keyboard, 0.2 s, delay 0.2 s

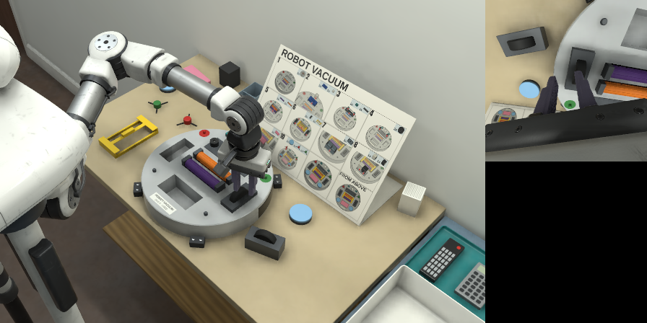R 2 980 866, 0 100 0, -92 1 38, 27. Base. Camera 1906, 0 72 70, 100 0 0

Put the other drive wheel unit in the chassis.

> d7 f1 s12 q11 z3
